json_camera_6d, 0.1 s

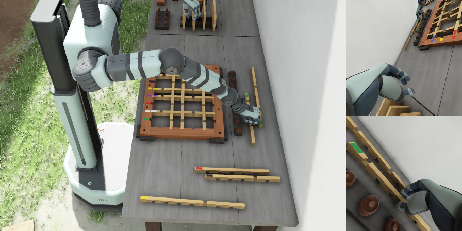R 327 26 1491, 10 64 76, 99 -4 -9, 6, tips 13 31 104, 20 50 105, 6 50 105, -8 34 54. L 89 -493 1757, -1 66 76, -89 -35 30, 17, tips 12 -25 104, 20 -54 105, 6 -54 105, -8 -34 56. Base. Camera 1160, 1 -65 -76
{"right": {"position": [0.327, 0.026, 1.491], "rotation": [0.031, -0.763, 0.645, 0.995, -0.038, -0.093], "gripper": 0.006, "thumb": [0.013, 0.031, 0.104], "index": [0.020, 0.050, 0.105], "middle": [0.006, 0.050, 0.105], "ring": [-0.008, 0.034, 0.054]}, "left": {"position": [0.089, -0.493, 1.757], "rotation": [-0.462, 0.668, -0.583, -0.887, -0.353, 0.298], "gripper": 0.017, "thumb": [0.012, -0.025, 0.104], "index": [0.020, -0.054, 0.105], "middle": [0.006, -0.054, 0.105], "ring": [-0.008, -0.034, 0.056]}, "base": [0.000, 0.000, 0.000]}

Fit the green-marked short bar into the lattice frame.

{"right": {"position": [0.327, 0.024, 1.487], "rotation": [0.031, -0.763, 0.645, 0.995, -0.038, -0.093], "gripper": 0.000, "thumb": [0.016, 0.054, 0.093], "index": [0.018, 0.038, 0.100], "middle": [0.005, 0.038, 0.099], "ring": [-0.008, 0.034, 0.052]}, "left": {"position": [0.089, -0.493, 1.757], "rotation": [-0.462, 0.668, -0.583, -0.887, -0.353, 0.298], "gripper": 0.017, "thumb": [0.012, -0.025, 0.104], "index": [0.020, -0.054, 0.106], "middle": [0.006, -0.054, 0.105], "ring": [-0.008, -0.034, 0.056]}, "base": [0.000, 0.000, 0.000]}
